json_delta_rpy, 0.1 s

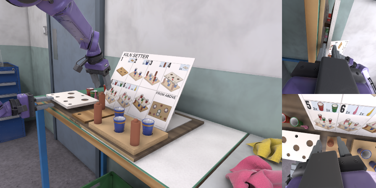R 583 161 130, 32 25 -91, 62 -79 0, 52. L 365 265 40, 93 36 0, 0 0 100, 22. Base. Camera 388 -639 307, 42 87 -25, 91 -42 6

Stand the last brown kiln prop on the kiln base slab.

{"right": {"position": {"x": 0.3, "y": -0.6, "z": -11.3}}}
